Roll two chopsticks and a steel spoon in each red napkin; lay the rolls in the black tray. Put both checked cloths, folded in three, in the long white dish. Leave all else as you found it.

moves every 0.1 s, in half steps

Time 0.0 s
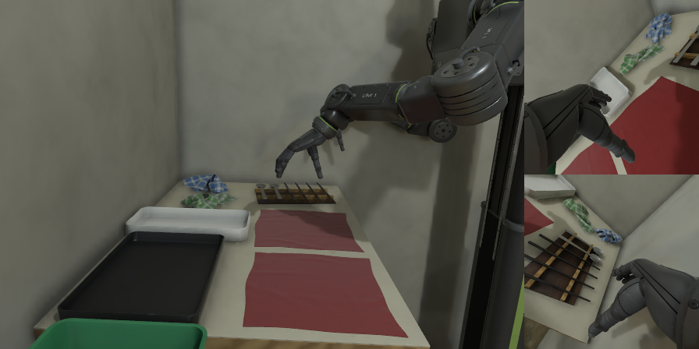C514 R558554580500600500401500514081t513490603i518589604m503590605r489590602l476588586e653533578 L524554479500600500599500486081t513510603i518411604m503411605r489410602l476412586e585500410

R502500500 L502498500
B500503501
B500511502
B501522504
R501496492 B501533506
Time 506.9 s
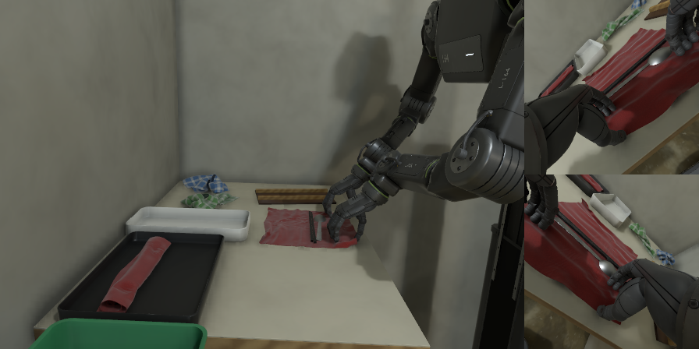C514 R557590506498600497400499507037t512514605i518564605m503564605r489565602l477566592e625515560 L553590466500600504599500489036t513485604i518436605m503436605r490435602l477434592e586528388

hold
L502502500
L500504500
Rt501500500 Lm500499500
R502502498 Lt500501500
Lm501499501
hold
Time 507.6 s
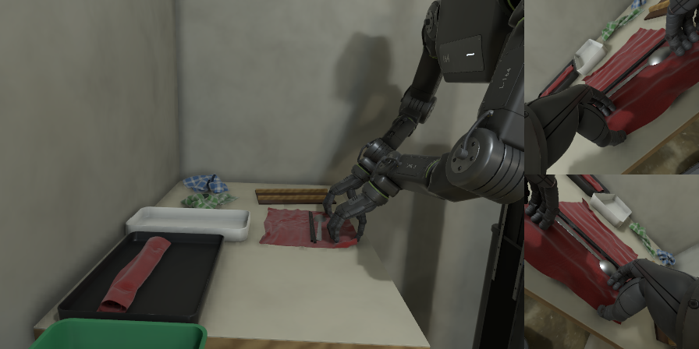C514 R557590506499600497400499507037t512515604i518564605m503564605r489565602l477566592e624515560 L553590467500600504599500489036t513485604i518436605m503437605r490435602l477434592e586528389

hold
L502504498m500498501
Rm500500501
R500502500t501501500i500498500m500498500r500498500l500498500 Lt500498500i500502500m500500501r500502500l500502500
Rt501508499i500496500r500494500l500494500 L500504498t500492499i500503500m500501500r500506500l500506500
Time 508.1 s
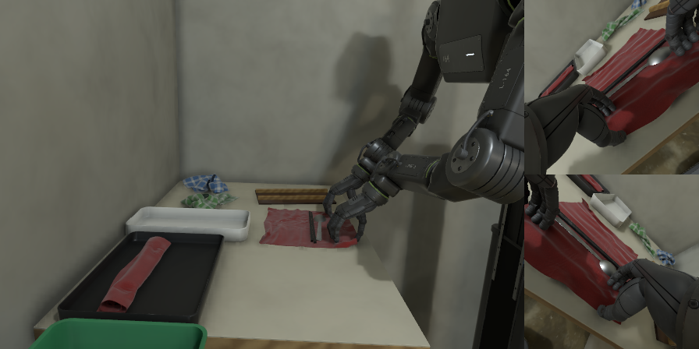C514 R557590506499600497400499507036t512515604i518564605m503564605r489564602l477566592e625515560 L553590467500600504599501489036t513485604i518436605m504437605r490435602l476434592e586528389

R498504500t502516497i500492499m500496499 L498504498t501484497i499507499m500504499
Rt502522495i500489498m500495499r500495500 L498504500t502479495i499510498m500506499r500505500
R496502500t501518495i500490498m500494499r500496500l500497500 L498504500t502483495i500510498m500506499r500504500l500503500
Rt501512496i500492498m500494499r500496500l500496500 L498502500t501489497i500508499m500506500r500504500l500504500
R498502498i500495499m500495500r500495500l500495500 L498502500i500506499m500505500r500505500l500505500
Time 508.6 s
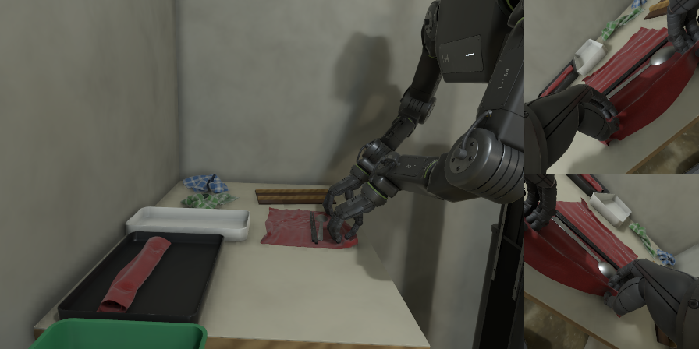C514 R556590506498600497400499507004t514538599i518551603m504556604r489557602l477559592e624515560 L553590467500600504599500489004t515463599i517448603m504444603r490443602l476441592e586528389

R498502498t500503500i500496499m500496500r500495500l500495500 L498502500t500496499i500504499m500504500r500505500l501505500
R498502498m500497500l500496500 L498502498t500497499i500504499m500504500r500505500l501505500
R498504500t500504499i499495499m500497500r500497500l500496500 L498502498t500496499
R498504500t500505498i499494499r500497500 L498504498i500504499m500502500r500503500l500503500
R498502500t500506498m500498500l500498500 L498504500t500495499i500505499m500502501l500502500
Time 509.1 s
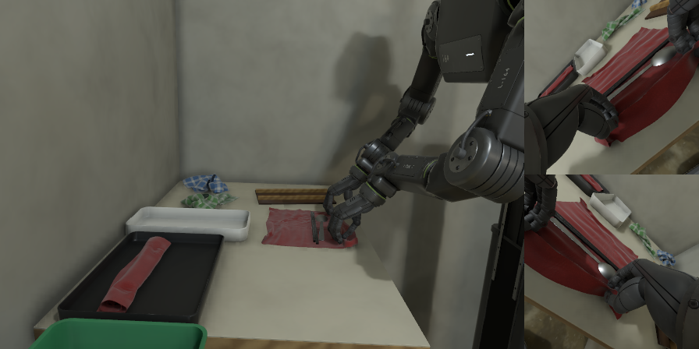C514 R555590506498600497400498507000t514538600i517549603m504551603r489551602l477552592e624516559 L552591467500600504599501489000t514461599i517451603m504450603r490450602l477448592e586528389

R498504500i500494498m500498500r500498500l500498500 L498504500r500502500l500502500
R496504500t501508497i500493498m500497500r500498500l500498500 L498504500t500494498i500505499m500502501r500502500l500502500
Rl500498500 L498504500t501493497i499506498m500502500r500503500l500503500
R496504500 L496504498m500502500
Rt501508497i500492498r500499500l500499500 L496506498i500507498l500502500
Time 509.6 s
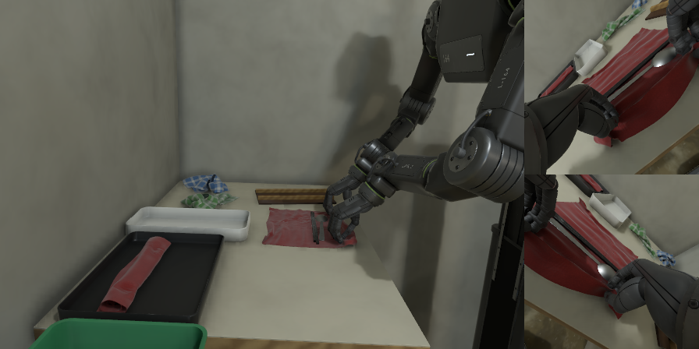C514 R555590506498600497400498507000t514538600i517549604m504548603r489548602l476549592e623516559 L551590467500600504599501489000t514460600i517452603m504453603r490453602l477451592e585528389

R496506500t501509497m500498500r500499500l500499500 L496506498t501492497r500501500
R496504500r500498500 L496504498m500501500r500501500l500501500
Rt501510496i499491497l500498500 Ll500501500
Rt501511496m500498500r500498500 Lt502492497i499506498m500502500r500502500l500501500
Ll500501500
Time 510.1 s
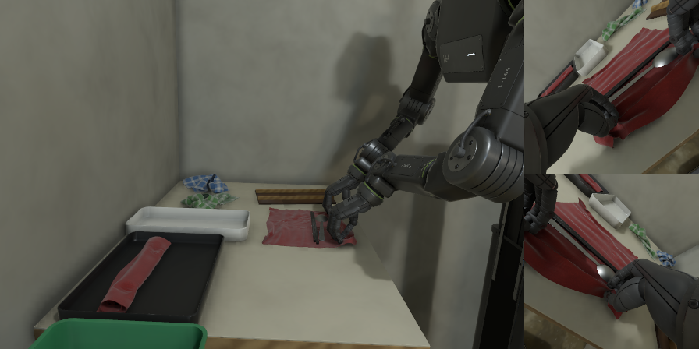C514 R554590506498600497400498507000t514538601i517549605m503547604r489546602l476547592e623516559 L551590467500600504599501489000t512459600i518454603m504454603r490455602l477453592e585528389

Ll500501500
Rt501511495i500489496m500498499r500499500l501499500 Lt502492496i499507498m500502500l500501500
Ll500501500
L500506498t503491496r500501500
R500506500l500499500 Li500507497m500502499l500501500
R500504500 L500504498
R500500500 L500498498498500500500i499507497
R498494500500502498500 L500492498
R498490500r500499500 L500486500
R498486500m500498499 L500484500
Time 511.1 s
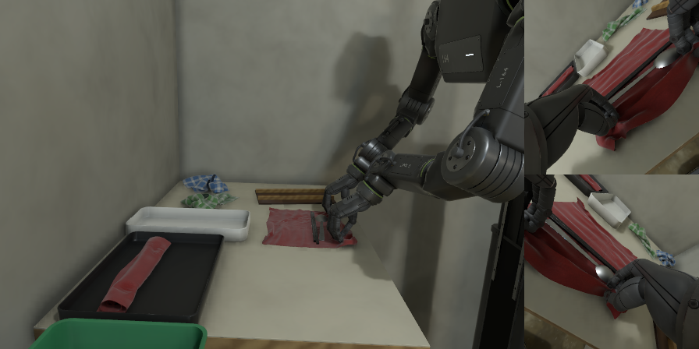C514 R553589507499600497400499507000t514539601i518550605m503546603r489544602l477546592e623516559 L550589467500600503599500489000t512458600i517454604m503455603r490457602l476455592e585528389

R500484498 L500484498i500508497
R502488498500500500500 L500488498
L500492498
Rt501511495 Lr500501500
hold
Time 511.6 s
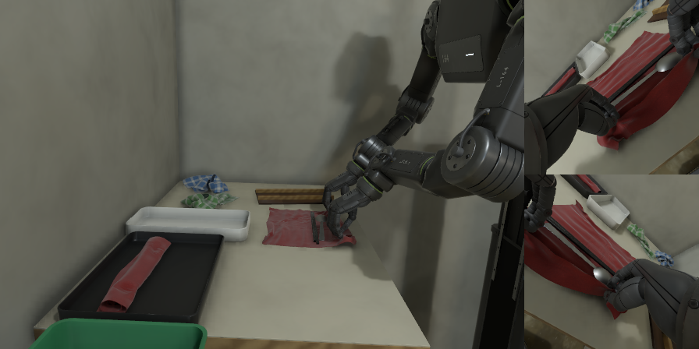C514 R553587507499600497400499507000t514539601i518550605m503545603r489544602l477545592e623515560 L550587467500600503599500489000t512458600i518454604m503455603r490457602l476455592e584528389

Ri499488496
R502498498
hold
Rt501512495l500499500 Lt502499500i500502499m500498501r499495501l500496500
Lt501512503i500494501m500492502r499490500l499493500
Lt501520504i500489501m500488502r500486500l500487500
Ri499487495r500499500 Li500490501m500489501r500490499
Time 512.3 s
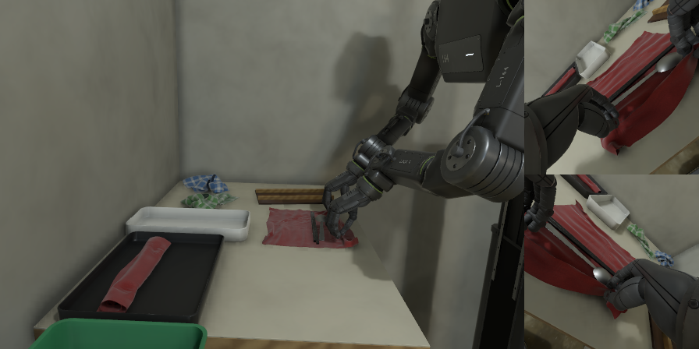C514 R553587507499600497400499507000t514539602i518550606m503545603r489544602l477545592e623515560 L550587467500600503599500489006t513467603i518449605m503449605r489449602l476448592e584528389

Rm500498499 Lm500494500r500493500l501492500
Lr500497500
Lt500502500
Rt501512494
hold
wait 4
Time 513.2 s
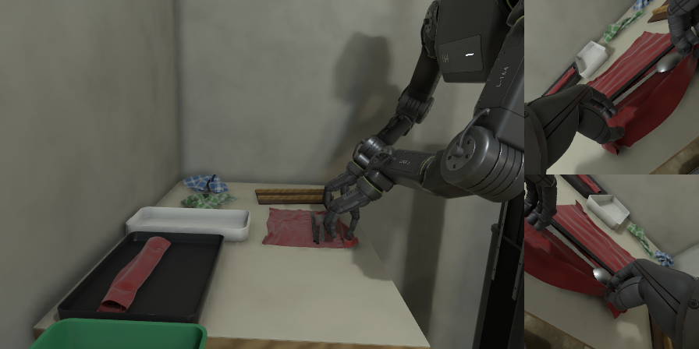C514 R553587507499600497400499507000t514539602i518550606m503545603r489543602l477545592e623515560 L550587467500600503599500489023t513479604i518443606m503443605r489442602l477441592e584528389

L506488501
L509478505
L515480510500508500500
L516488514498516502500
L516498516500524502500
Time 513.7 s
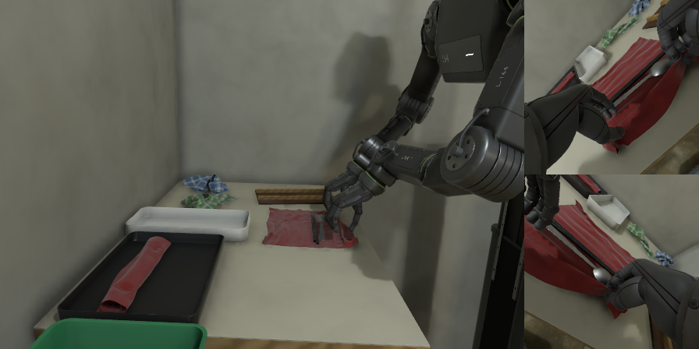C514 R553587507499600497400499507000t514539602i518550606m503545603r489543602l477545592e623515560 L552584469500600503599501486023t513479604i518443606m503443605r489442602l477441592e584528389

L514502514500526500500
L513504512500522500500
L509504507500518500500
L507502505500512500500e488494497
hold
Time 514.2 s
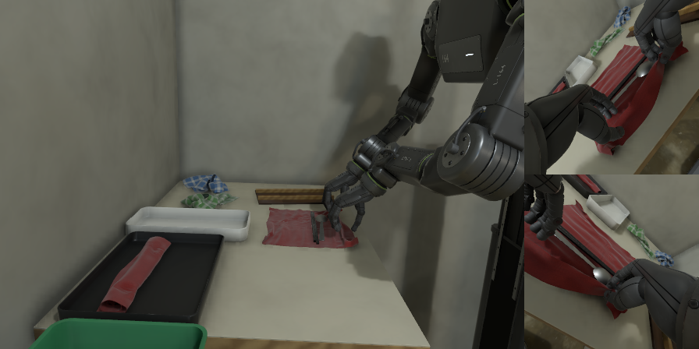C514 R553587507499600497400499507000t514539602i518550606m503545603r489543602l477545592e623515560 L554585471500600503595501470023t513479604i518443606m503443605r489442602l477441592e583527388

hold
hold
hold
L502504498t500504500i500496500m500496500r500496500l500496500
L502510498
L502514500502500500500
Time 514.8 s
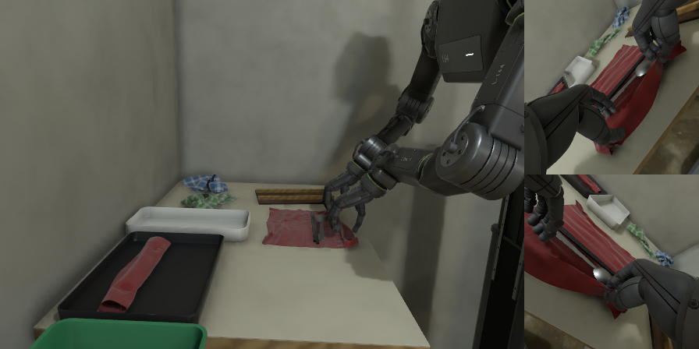C514 R553587507499600497400499507000t514539602i518550606m503545603r489543602l477545592e623515560 L554586471500600503595501470030t513482604i518440606m503439605r489439602l477437592e582526388

L502516500
L502516500
L502516498
hold
hold
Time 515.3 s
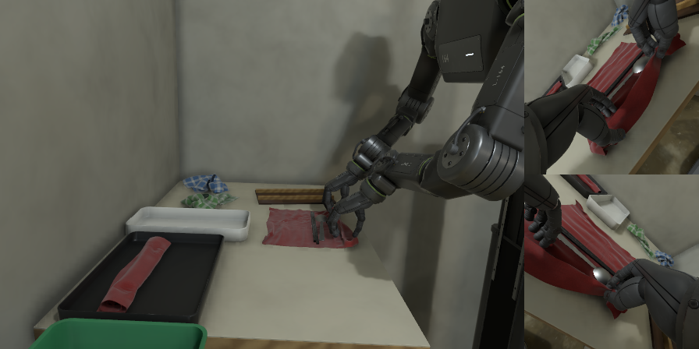C514 R553587507499600497400499507000t514539602i518550606m503545603r489543602l477545592e623515560 L554589472500600504595501470031t513482604i518439606m503439605r489438602l477437592e583527389

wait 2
L502500498
L502502498
L502504500
L502506500
L502506500
L502506498
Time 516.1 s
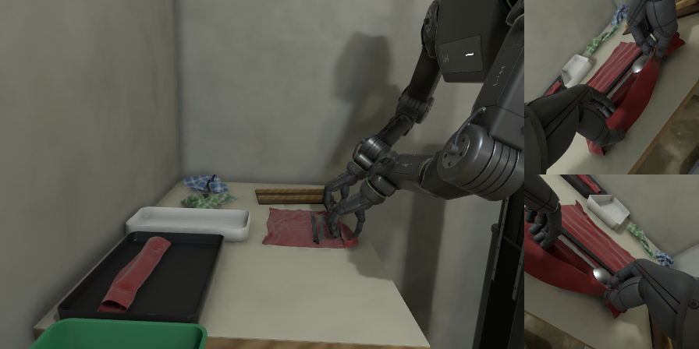C514 R553587507499600497400499507000t514539602i518550606m503545603r489543602l477545592e623515560 L554590472500600504595501470031t512483604i518439605m503439605r489438602l477437592e583527389

hold
hold
L502504498m500500501
hold
hold
Lt501500501
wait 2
Lt501496500i500502500m500501500r500504500l500504500
L500504498t501489498i500507499m500503499r500507500l500507500
Lt502482496i499510498m500505499r500507500
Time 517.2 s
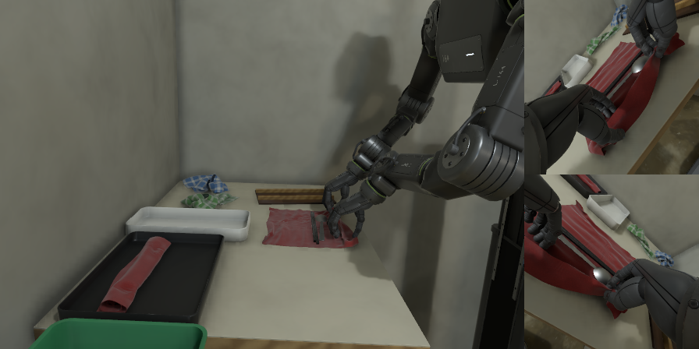C514 R553587506499600497400499507000t514539602i518550606m503545603r489543602l477545592e623515560 L554590472500600504595501470030t512482605i518440605m503440605r489440602l477439592e583527389

Lt502486496i499507498r500505500l500505500
Lt501489497i500506499m500504500r500504500l500503500
Lt500498499i500503500m500503500r500503500l500503500
L502502498t499503501i500500501l500503500
L502504498t499505502m500501501r500503500l500503500
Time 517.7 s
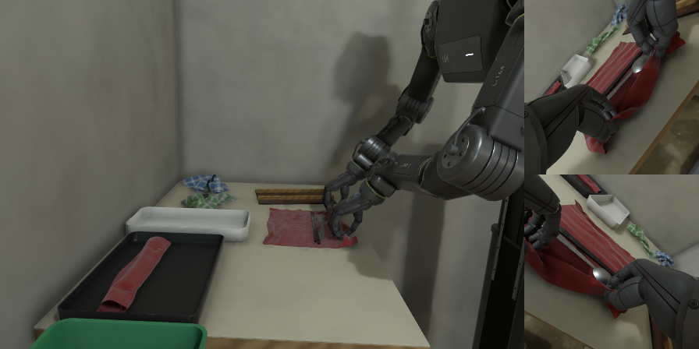C514 R553587507499600497400499507000t514539602i518550606m503545603r489543602l477545592e623515560 L554590472500600504595501470005t514465601i517450604m503446604r489448602l476446592e583527390

Lt499505502m500500501
Lt500504502i500498501
Lt500503501r500502500l501502500
Lt500503501
Lt500503501r500501500l500501500
L500504498t500504501i500497501m500499501r500497500l500497500
Lm500500501r500495500l500495500
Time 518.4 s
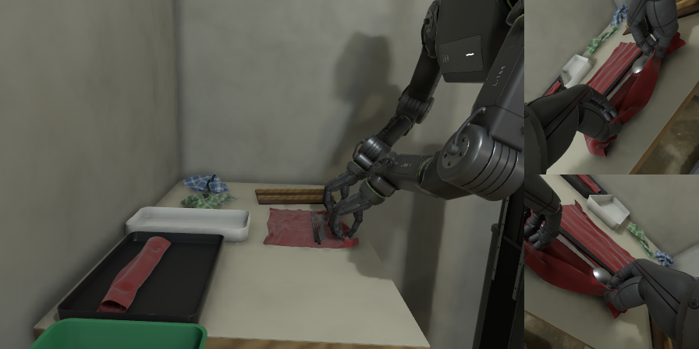C514 R553587507499600497400499507000t514539602i518550606m503545603r489543602l477545592e623515560 L554590472500600504595501470010t513471603i517449605m503447604r489450602l477448592e583527390

Lt500505501i501497501
L498504498t500503501m500498501r500501500l500501500
Lt500495499i500502499m500500501r500504500l500504500
Lt501487496i500506498m500502499
Lt502482493i499509497m500503499
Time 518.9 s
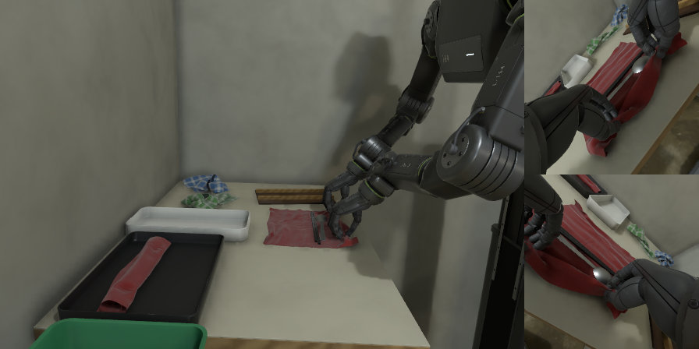C514 R553587507499600497400499507000t514539602i518550606m503545603r489543602l477545592e623515560 L553590472500600504595501470006t513468603i518451604m503449604r489451602l477449592e583527390

L500504498m500503499r500501500l500501500
Lt501490496r500501500l500501500
L500504498i500506498
Li500507498m500502500r500501500l500502500
Lt502490496r500502500
Li500508498m500502500
L498504498t502489496m500502500l500501500
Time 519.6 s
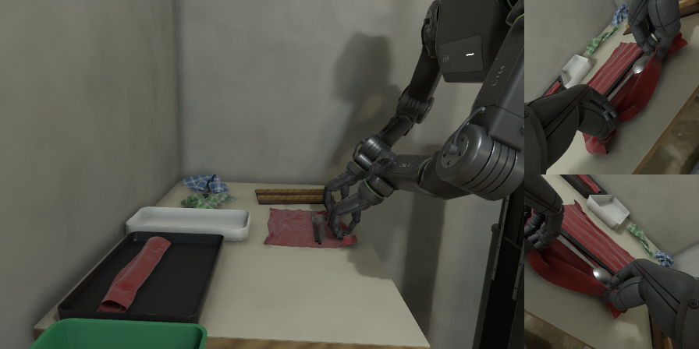C514 R553587507499600497400499507000t514539602i518550606m503545603r489543602l477545592e623515560 L553590472500600504595501470000t513463601i518453604m503452604r489454602l477452592e583527390

Lr500501500l500501500
Lt502488495i499508497m500502499r500501500l500502500
Li499509497m500503499r500502500
Lt502488495
hold
Lt502487495
Ll500501500
Lt502487494i499510496r500501500
Lt502487494m500503499
L498504498
R500496500500500498500 L499500496
R498492500 L499496496498502500500
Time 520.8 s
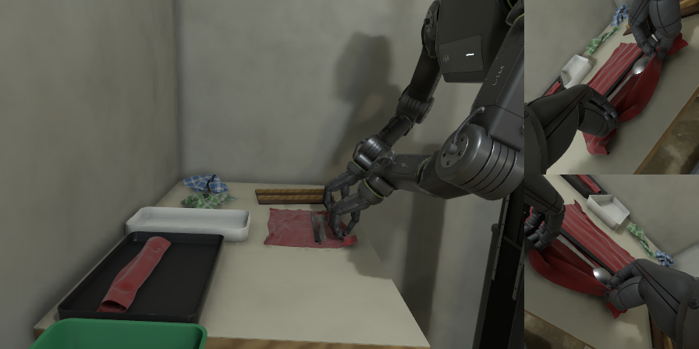C514 R553587507499600497400499507000t514539602i518550606m503545603r489543602l477545592e623515560 L553590472500600504595501470000t512463602i517452605m503453604r489457602l476455592e583527390

R496486500503500494500 L497488496496502498500
R494484499503498492500 L496480498497502496500
R492484499501498490500 L492472497495500493500t503486494
R490486499499498488500 L488470499495500491500
R486486500499498488500 L482472500495500489500
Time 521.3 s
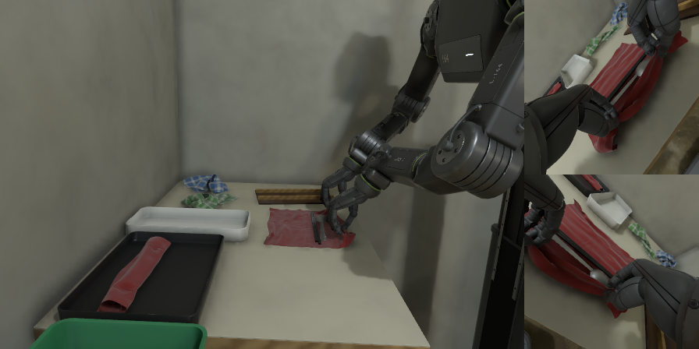C514 R552584507505600498400505507000t514539602i518550606m503545603r489543602l477545592e619514561 L551586472504600501595497469000t512462602i517452605m503453604r489457602l476455592e580526390

R486490500499498488500 L478476501496498487500i500511496l500501500
R484492502499498488500 L475482503496498487500
R484496502500498486500 L475486503496498487500r500501500
R484496502500498486500 L473492503496498487500m501504499
R484498500500498486500 L473496503496498485500
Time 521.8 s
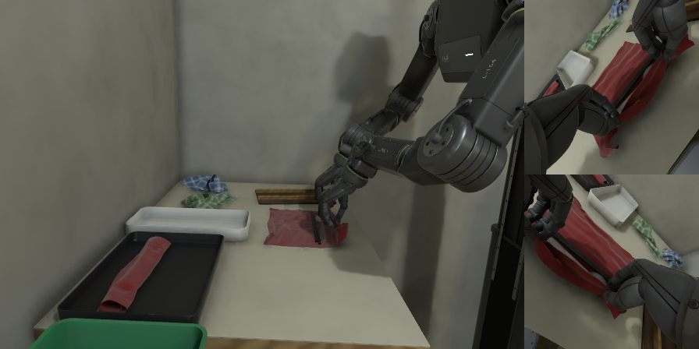C514 R549583507514599497401514505000t514539602i518550606m503545603r489543602l477545592e614514562 L547583472512599498595488470000t512462602i518452605m503453604r489457602l476456592e576524392

R484500500499496488500 L473502503496498485500i499511496
R484502498499496488500 L474504501496498485500i499512496
R484502500499498488500 L476506501496498487500
R484504500500500486500 L476508501496498487500l501501500e477488519
R484504500500500486500 L476510501497498488500t502485493m500504498r500501500
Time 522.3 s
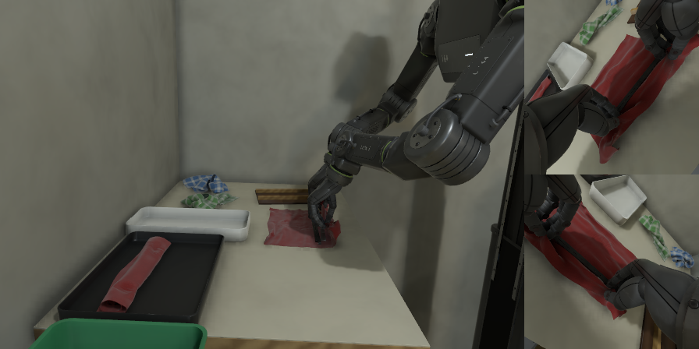C514 R545584508525597497403525503000t514539602i518550606m503545603r489543602l477545592e608514560 L541584473524597494593476472000t513462602i519453606m504454604r489458602l476456592e572522396

R484506498499500488500 L478512501497500488500
R486506498499498488500 L482514500497500488500
R488506499499498490500 L486514500497500490500
R492506499501500492500 L490512499497500492500
R496506500501500494500 L494508499
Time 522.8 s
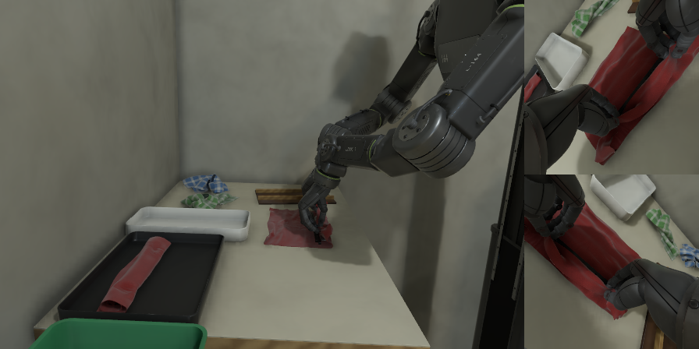C514 R542585508532595497405533502000t514539602i518550606m503545603r489543602l477545592e604515558 L537587474532595493591468473000t513462602i519453606m504454604r489458602l477457592e569521400

hold
hold
hold
R498496498 L498496498
R496496498 L496494500500500498500
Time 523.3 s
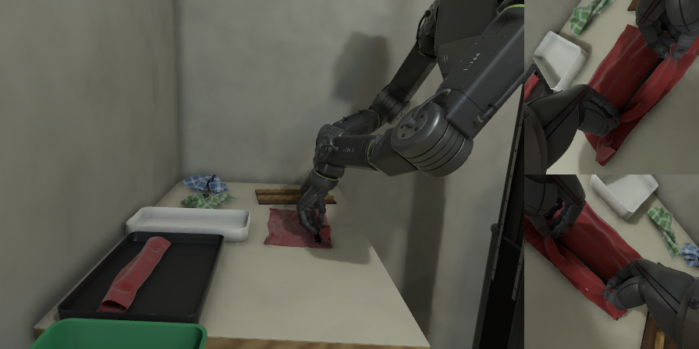C514 R542586508534594497406534502000t514539602i518550606m503545603r489543602l477545592e603515558 L536587474533594492590466473000t513462602i519453606m504454604r489459602l477457592e568521401

R494496499 L492492501
R492496499 L488492501
R490498499 L486496500
R490500499 L486500500
R492502499 L490504501
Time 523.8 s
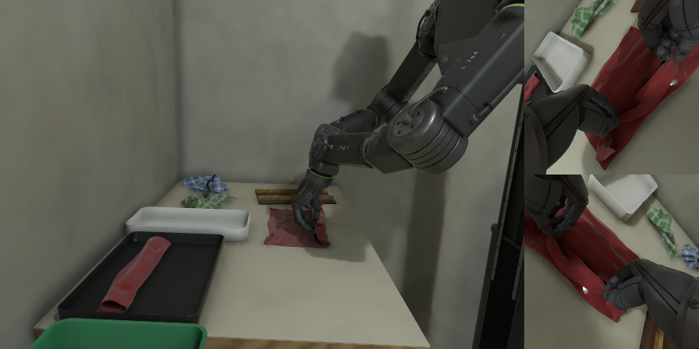C514 R539586508534594497406534502000t514539602i518550606m503545603r489543602l477545592e601515557 L533586474534594492590465473000t513462602i519453606m504454604r489459602l477457592e567520402

R496504500 L492506501
hold
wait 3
Rt501509496i499489496m501499500r500501500l500501500 Lt502488495i498510496m500503499r500499500l499499500
Rt500500499i499495498m501503501r500506500l499505500 Lt501498499i499503498m500499500r500494500l499495500
Rt499489502i500502499m500508502r500510500l500507500 Lt500510501i499495499m500493500r500490500l499489500
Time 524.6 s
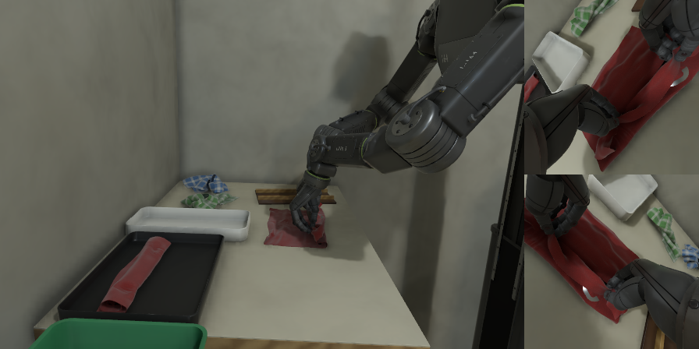C514 R539586508534594497406534503000t514539602i518550606m504546603r489544602l477546592e601516557 L532587474534594492590465473000t512462602i518453606m504453605r489457602l477455592e567520403

Rt499485503i500505500m500509502r500508500l501507500 Lt500514502i500493500m500492501r500488500
Rt499484503i500506500m500508501r500508500l500507500 Lt500515502i500492500m500493500
Rt499492501m500503500l500506500 Lt500508501i500495500l501495500
Ri500501500m500501500 Li500499500m500499500l501497500
hold
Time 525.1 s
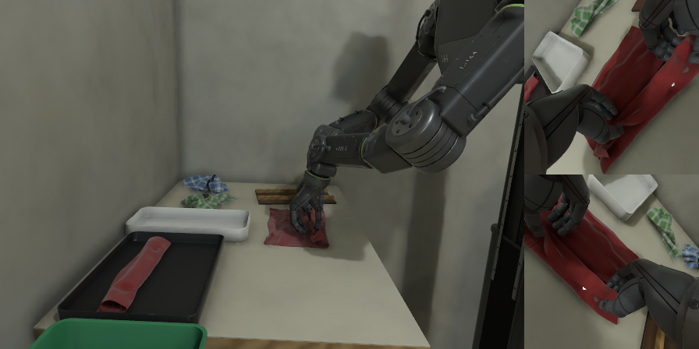C514 R539586508534594497406534502019t512524604i517555605m504555605r489555602l477556592e601516557 L532587474534594492590465473019t512477604i518445605m504445605r489445602l477444592e567520403

hold
Lt500499500
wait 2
R496500500500500502500 L496498498502500502500
R490500501501500504500 L490498499501498504500
R482500502501500508500 L482498498503498508500
R474498501501500512500 L476498499503498512500
